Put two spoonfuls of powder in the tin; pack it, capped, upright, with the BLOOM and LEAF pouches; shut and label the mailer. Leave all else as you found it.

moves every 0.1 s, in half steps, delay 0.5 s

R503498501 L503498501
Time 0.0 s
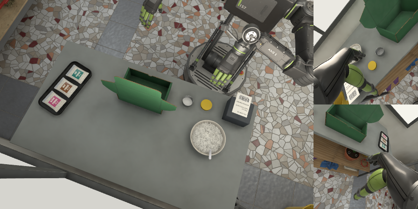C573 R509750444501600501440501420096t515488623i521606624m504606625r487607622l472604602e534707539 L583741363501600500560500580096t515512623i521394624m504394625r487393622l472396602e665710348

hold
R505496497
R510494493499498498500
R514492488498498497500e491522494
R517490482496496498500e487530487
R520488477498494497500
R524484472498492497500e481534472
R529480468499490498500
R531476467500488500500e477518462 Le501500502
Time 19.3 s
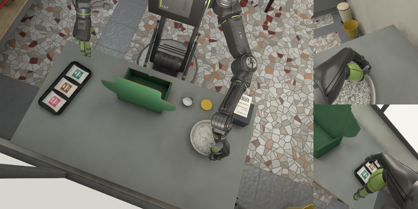C573 R434740399500600500482500402096t515488623i524605624m506606625r490540566l479539560e408718489 L574770270457584468414473544000t515458624i523447625m506447624r490459560l479460555e608728366

hold
hold
hold
hold
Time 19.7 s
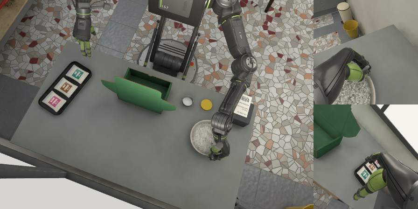C573 R434740399500600500482500402096t515488623i524605624m506606625r490540566l479539560e408718489 L574770270457584468414473544000t515458624i523447625m506447624r490459560l479460555e608728366

hold
hold
hold
hold
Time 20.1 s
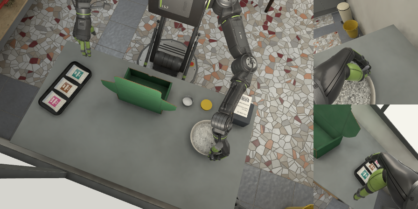C573 R434740399500600500482500402096t515488623i524605624m506606625r490540566l479539560e408718489 L574770270457584468414473544000t515458624i523447625m506447624r490459560l479460555e608728366

hold
hold
hold
hold
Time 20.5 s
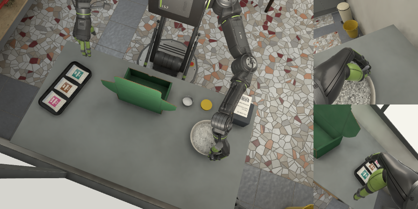C573 R434740399500600500482500402096t515488623i524605624m506606625r490540566l479539560e408718489 L574770270457584468414473544000t515458624i523447625m506447624r490459560l479460555e608728366

hold
Lt500499500i500501500
Lt500501500i500499500m500499500
Lt500503500i500497500m500497500
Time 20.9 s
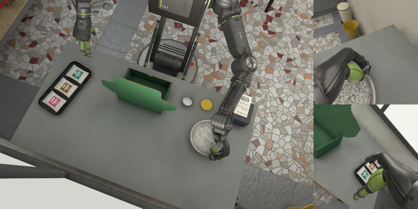C573 R434740399500600500482500402096t515488623i524605624m506606625r490540566l479539560e408718489 L574770270457584468414473544000t515458624i523447625m506447624r490459560l479460555e608728366

Lt500505500i500495500m500495500
Lt500508500i500493500m500492500r500500502l500500502
Lt500507500i500494500m500494501r500501503
hold
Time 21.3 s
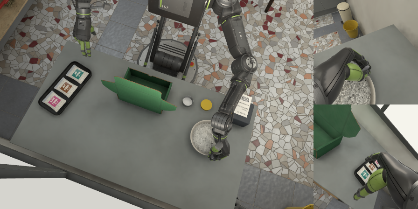C573 R434740399500600500482500402096t515488623i524605624m506606625r490540566l479539560e408718489 L574770270457584468414473544000t515458624i523447625m506447624r490459560l479460555e608728366

Lm501498501r500500502l500500502
Lr500500502
Lt500501500r500500502l500500502
Lr500500502
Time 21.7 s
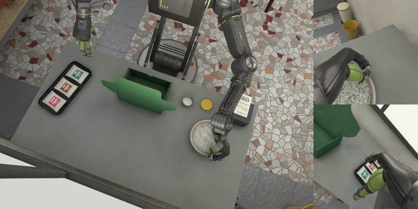C573 R434740399500600500482500402096t515488623i524605624m506606625r490540566l479539560e408718489 L574770270457584468414473544005t515463624i523442625m506443624r490459561l479460555e608728366

hold
hold
Ll501501501
hold
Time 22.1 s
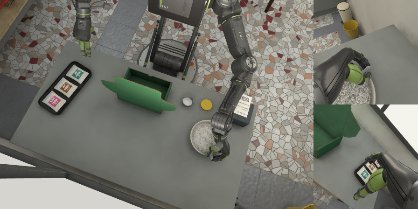C573 R434740399500600500482500402096t515488623i524605624m506606625r490540566l479539560e408718489 L574770270457584468414473544014t515467624i523439625m506438625r490460564l478460558e608728366

hold
hold
hold
hold
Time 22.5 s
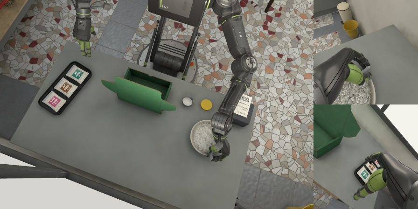C573 R434740399500600500482500402096t515488623i524605624m506606625r490540566l479539560e408718489 L574770270457584468414473544014t515468624i523439625m507438625r490460566l478460559e608728366

hold
hold
hold
hold
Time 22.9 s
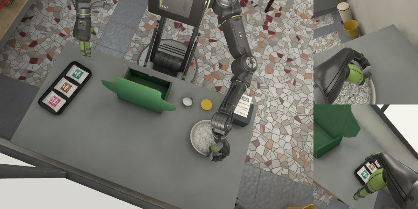C573 R434740399500600500482500402096t515488623i524605624m506606625r490540566l479539560e408718489 L574770270457584468414473544015t515468624i523439625m507438625r490460566l479461560e608728366

hold
hold
L504492502
L507486503
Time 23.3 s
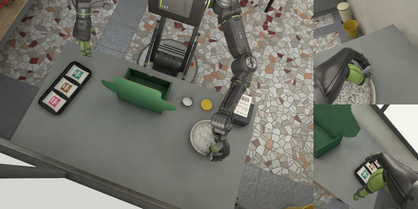C573 R434740399500600500482500402096t515488623i524605624m506606625r490540566l479539560e408718489 L574770270457584468414473544015t515468624i523439625m507438625r490460566l479461560e608728366

L507488503
hold
hold
hold
